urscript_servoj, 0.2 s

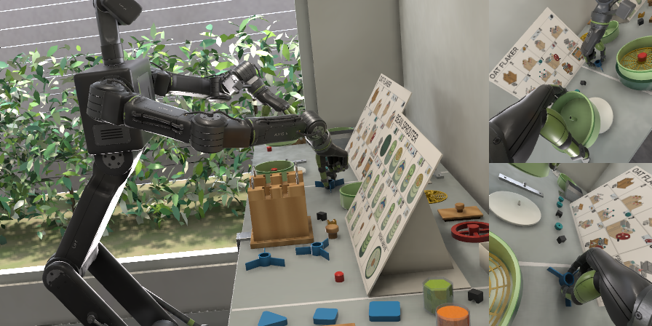R joints 71 25 -78 56 97 -52 -39, 626 -110 21, 0 1 -100, 51 86 1, 14, tips 15 27 124, 15 68 125, 6 43 74, -10 41 66, -22 39 60. L joints 67 40 -64 115 51 -82 47, 488 102 136, -1 0 -100, -94 35 1, 96, tips 15 16 121, 22 -110 121, 5 -110 125, -12 -106 122, -28 -103 103. Torso joints 447. Base. Camera 542 -1903 583, -8 96 -26, 99 5 -13
servoj([1.2467, 0.4413, -1.3638, 0.9729, 1.6944, -0.9121, -0.6767]) # right
rq_move(218) # right
set_thumb([0.015, 0.027, 0.124]) # right
set_index([0.015, 0.068, 0.125]) # right
set_middle([0.006, 0.043, 0.074]) # right
set_ring([-0.010, 0.041, 0.066]) # right
set_little([-0.022, 0.039, 0.060]) # right
servoj([1.1653, 0.6983, -1.1140, 2.0143, 0.8933, -1.4290, 0.8239]) # left
rq_move(0) # left
set_thumb([0.015, 0.016, 0.121]) # left
set_index([0.022, -0.110, 0.121]) # left
set_middle([0.005, -0.110, 0.125]) # left
set_ring([-0.012, -0.106, 0.122]) # left
set_little([-0.028, -0.103, 0.103]) # left
set_torso([0.447])
set_base([0.000, 0.000, 0.0000])

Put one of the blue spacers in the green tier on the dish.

servoj([1.2550, 0.4458, -1.3624, 0.9836, 1.6920, -0.9198, -0.6659]) # right
rq_move(220) # right
set_index([0.015, 0.067, 0.125]) # right
set_thumb([0.012, 0.010, 0.122]) # left
set_index([0.021, -0.105, 0.123]) # left
set_middle([0.005, -0.101, 0.126]) # left
set_ring([-0.012, -0.103, 0.123]) # left
